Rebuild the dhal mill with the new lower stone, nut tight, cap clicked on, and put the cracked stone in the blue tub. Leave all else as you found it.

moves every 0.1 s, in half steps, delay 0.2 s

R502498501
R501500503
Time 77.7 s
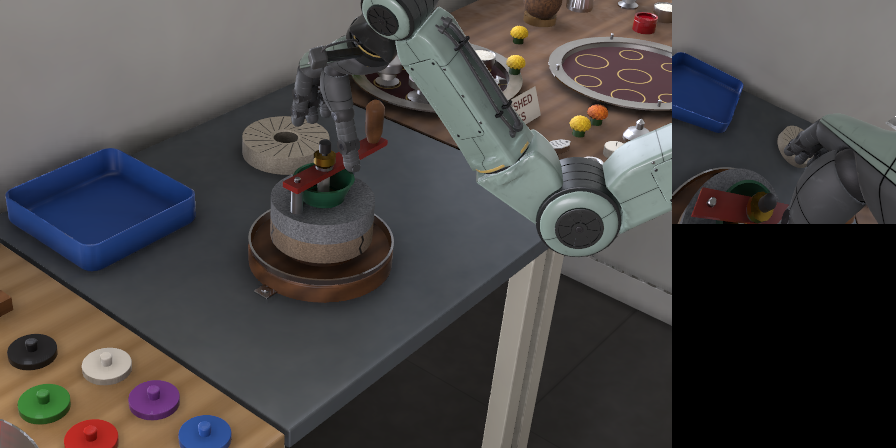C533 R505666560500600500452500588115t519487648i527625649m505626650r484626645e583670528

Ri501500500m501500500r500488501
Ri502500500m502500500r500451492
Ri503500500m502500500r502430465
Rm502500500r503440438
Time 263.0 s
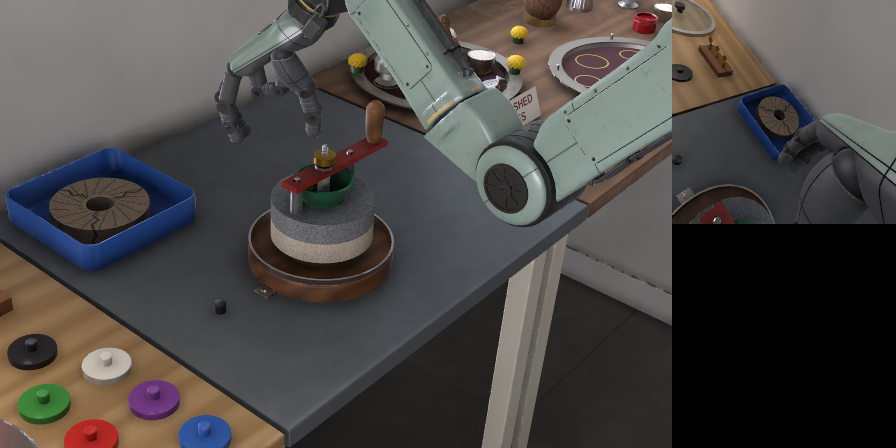C533 R490662558513599496406514530073t513510648i531602650m508603650r487548579e563647505

R569494487503474517500t504511500i500489500m500489500
R559508489502478514500t502503500i500495500m500495500
R539522492500482509500t501502500i500496500m500495500
R518534495500490504500t500502500
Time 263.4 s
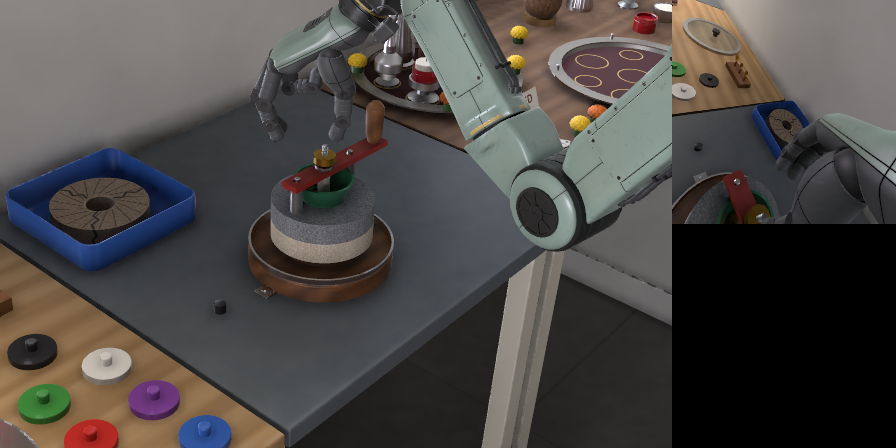C533 R502662555502600500401502513053t519520649i531591650m508592650r487548579e574653502

R504536500499496502500t500501500m500498500
R502524501
hold
Rt500504500i500498500m500498500r500500499
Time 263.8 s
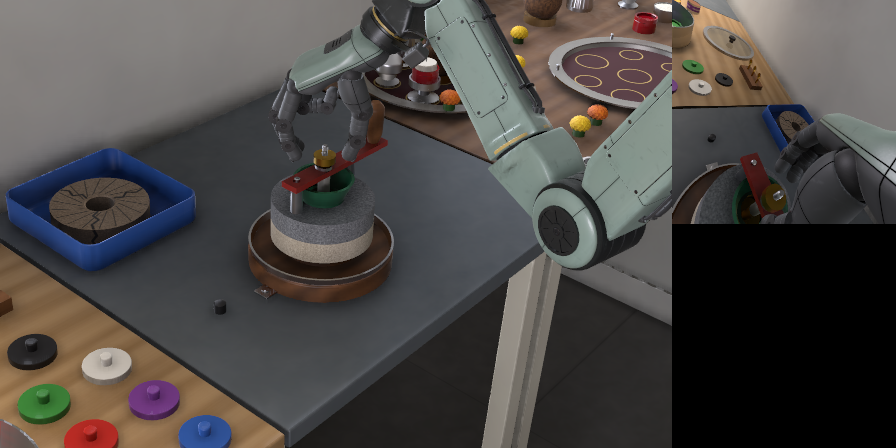C533 R504668555500600500400500509050t519521649i531590650m508590650r487548579e578656499

Rt500501500i500499500m499500500r500500501
Rt500501500m500499500
Ri500501500m500501500r500500501
R501504498m500499500
R503508493500502500500t501508499i500496500m500496499r500500499
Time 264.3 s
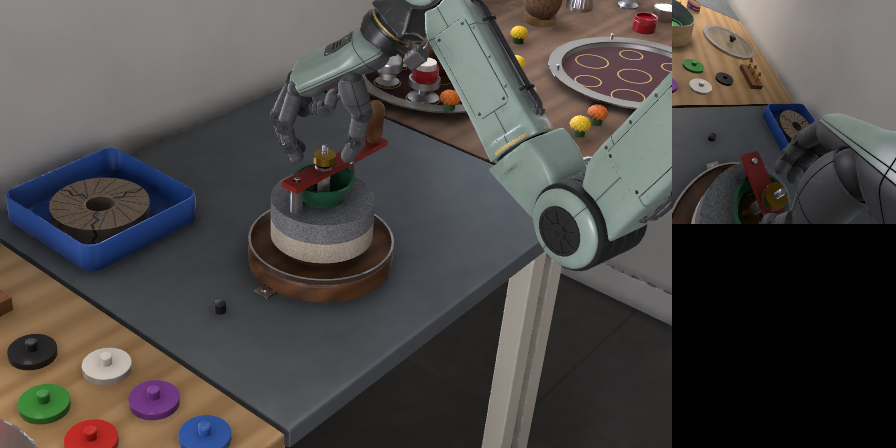C533 R504668555500600500400500509048t519522649i531589650m508589650r487548580e578656499

R504510491t500501500i500499500m500499500
Rt500503500i500496500m500496500
Rt499503500i500495500m500496500
Ri500495500m500495500r500500501
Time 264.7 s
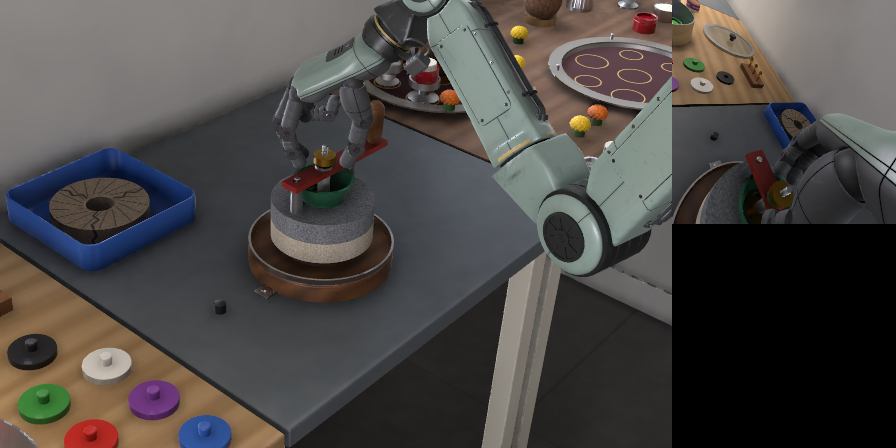C533 R504670554500600500401500510041t520525648i531586650m508586650r487548579e579657498

Ri500495500m500495500
Rt500503500i500495500m500496500
Ri500495500m500495500
Rt500503500i500495500m500495500
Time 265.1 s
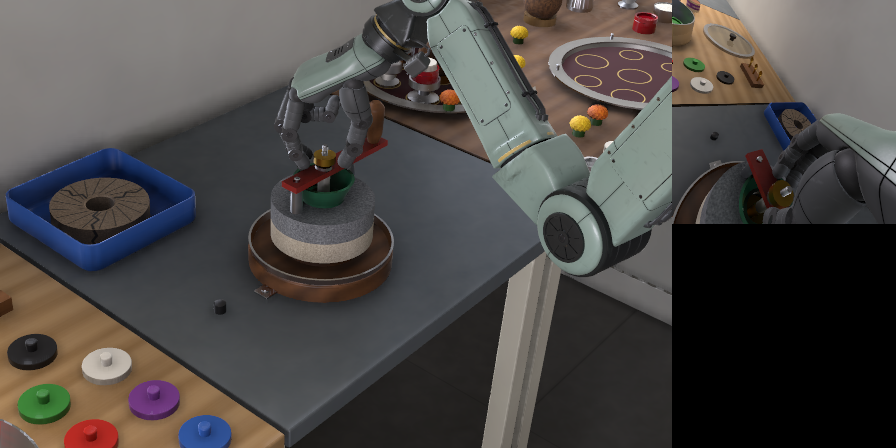C533 R504670554500600500401500510031t519530648i531579650m508580650r487548580e579657498

Rt500503500i500495500m500495500
Rt500503500i500495500m500495500
Rt500504500i500495500m501500500
Ri499497499m500497499r500500499
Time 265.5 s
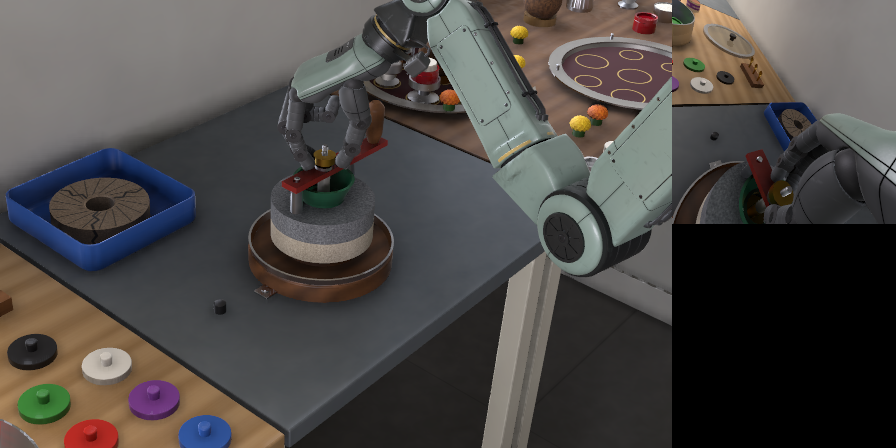C533 R504670554500600500401500510023t519533649i531574650m508575650r487548580e579657498

Rt502520494i498491496m499490495r500500497
Rt504534487i497484493m499482492r500500496
Rt503529490i498486495m499485494
Rt504530489i498485495m499484493r500500496
Rt504534487i497483494m499482492
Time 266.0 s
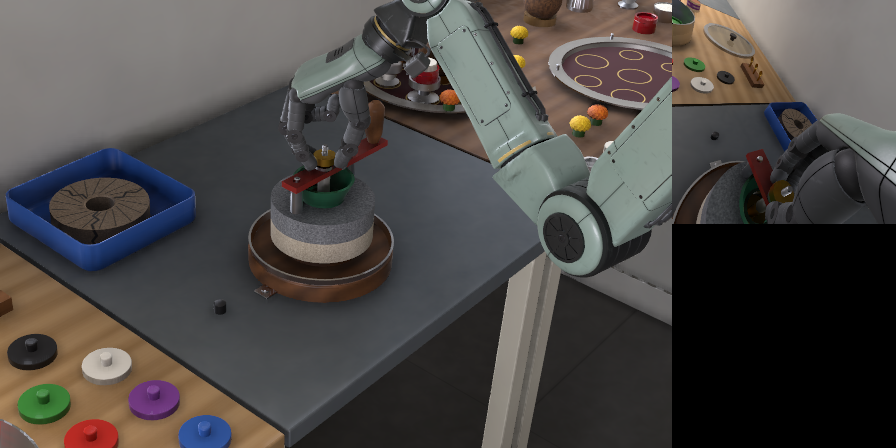C533 R504670554501600500401501510018t519535648i531573649m508574649r487548576e579657498

Rt505536485i497482493r500500497
Rt505540482i496480492m499480490r500501497
Rr500501497
R498498499502502501500t505539483r500501497
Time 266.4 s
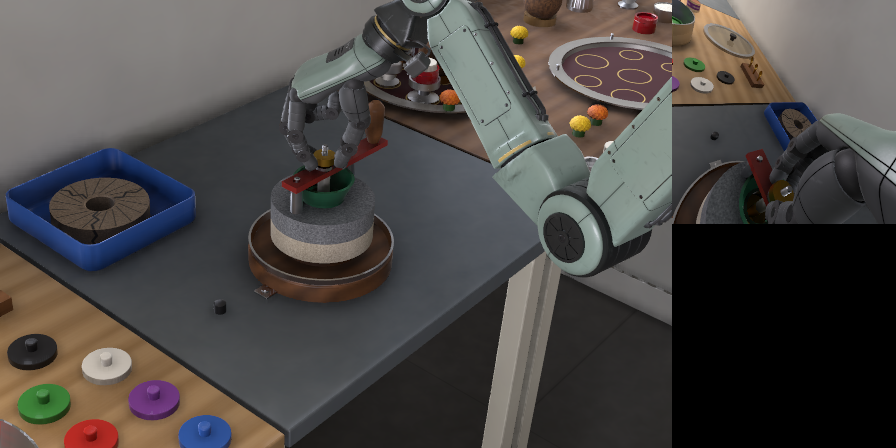C533 R504670554500600500401501510018t519536648i532572649m508573649r487549573e579657498

R497498501502514501500r500501497
R497498501500530500500
R499498502500538500500
R499500502500540500500r500502499
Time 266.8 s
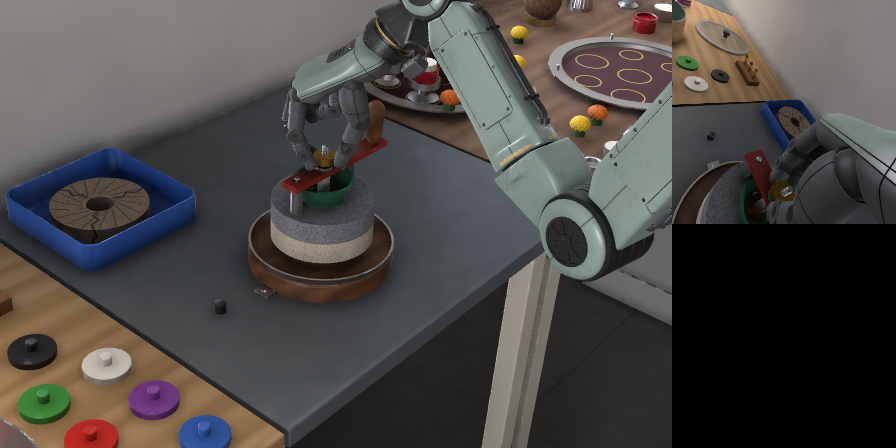C533 R504670554500600500402500521017t517536648i531571649m507573649r487550569e580658495

R499498502500540500500
R499498502502540501500t511540483i496482493r500501499
R501498503502540501500
R501498503500540500500
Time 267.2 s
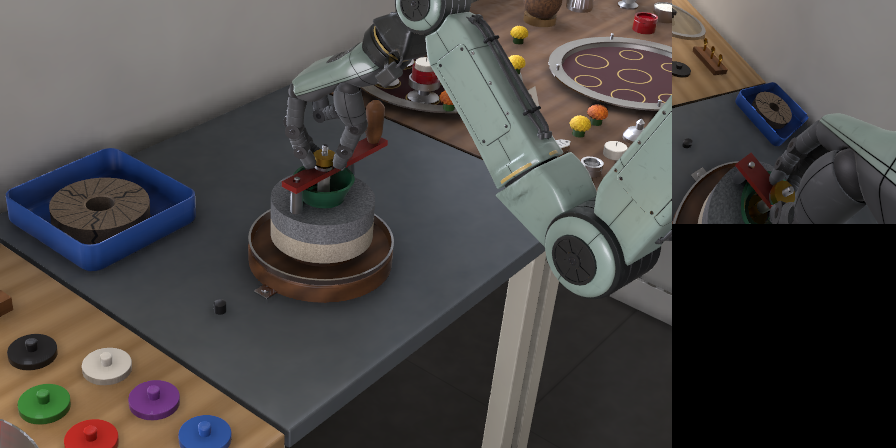C533 R504670554500600500414500551017t514536647i531570649m507574649r487552568e581660490

R501500503500540500500
R501498503500540500500t515540483m500478490
R503498504501540498500
R503498504501538498500
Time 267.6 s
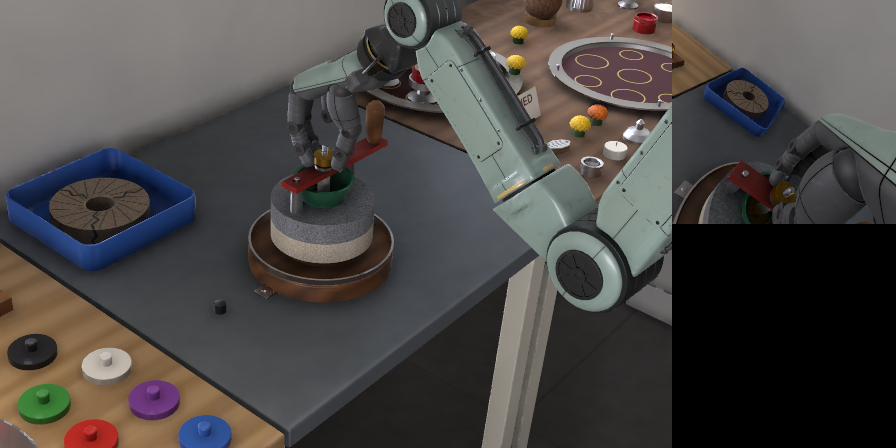C533 R504670554499600500430500571017t510537647i531570649m508575650r487552567e581661487

R502498501500526500500t520540482m496477488
hold
hold
Rt522540482i496481492m499477489
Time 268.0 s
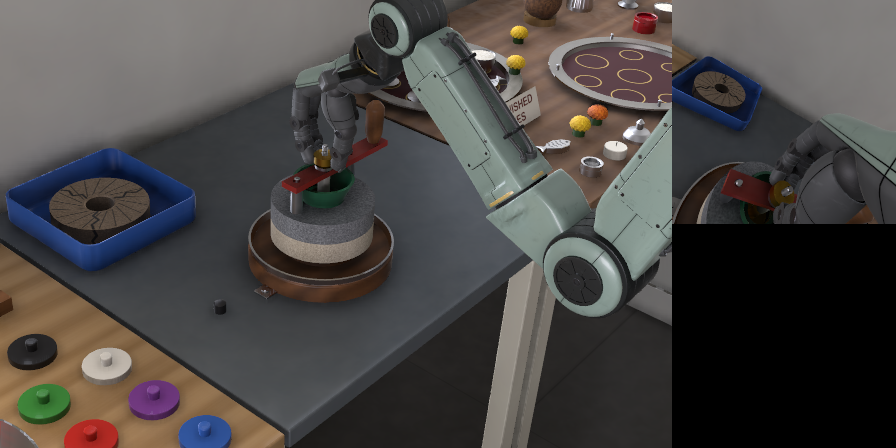C533 R504670554499600500444499583017t510537647i531571649m507575650r487552567e580661485

R500500500500500500500i496478491m501483492
hold
hold
Rt519540482i494476490
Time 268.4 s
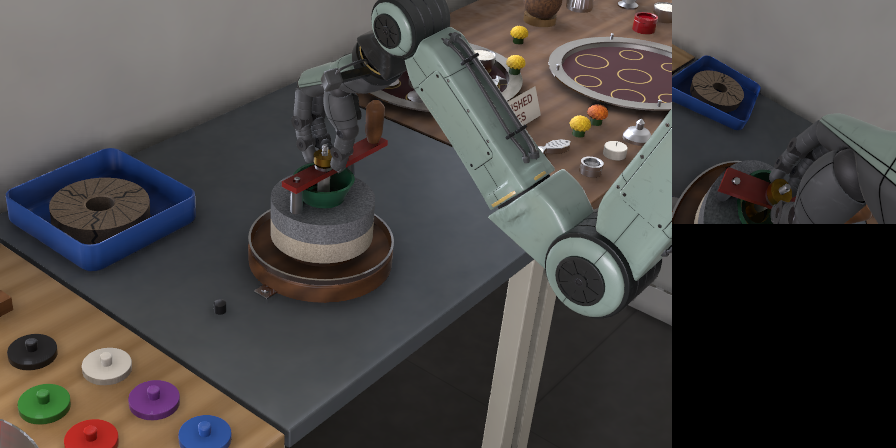C533 R505670555499600501443499582015t514537647i533573650m508570648r487552567e580661485

hold
Rt514529489i495483493m499489495
Rt504509498i498495499m500497499
Rt499500500i500501500m500501500
Rt500499500
Ri500501500
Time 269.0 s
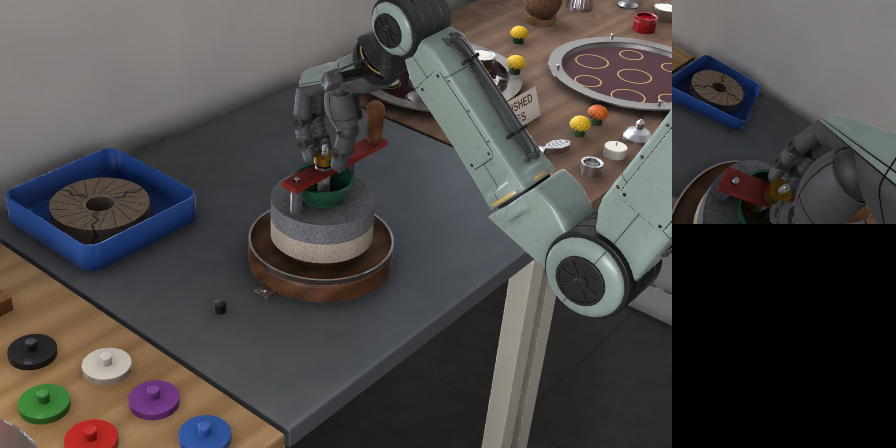C533 R505670555499600501444499583019t513535648i534574650m508571649r487552567e580661485

Rt501500500i500501500m500501500
Rt502498500i500503500m500503500
Rt504495500i499509499m500509500r500498504
Rt506491500i498511499m501514500r500497507
Rt505490501i498511500m501518501r500498509
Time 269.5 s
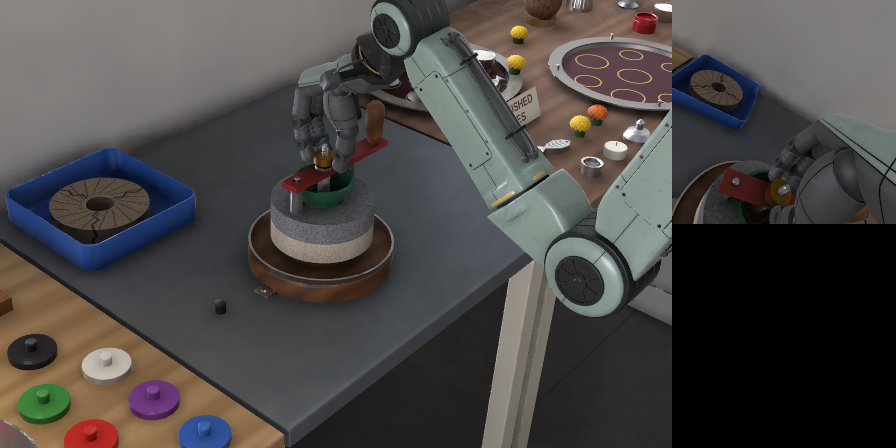C533 R505670555499600501444499583023t514533648i534576650m508574649r487552567e580661485

Rt502494501i498507500m500510501r500499507
Rm500503501r500500505
Ri499501500
Rr500500502
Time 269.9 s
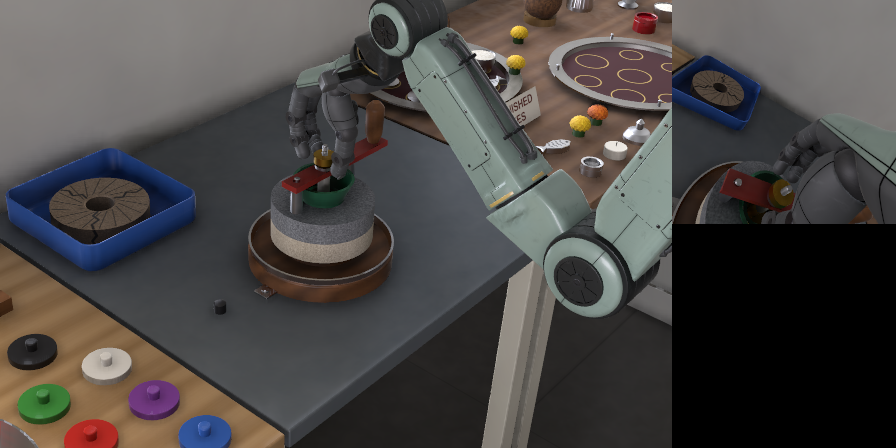C533 R504670554499600500444499583047t519523649i531588650m508591649r487549577e580661485

Rm500499500
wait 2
R499478497
R495458496
R487458489
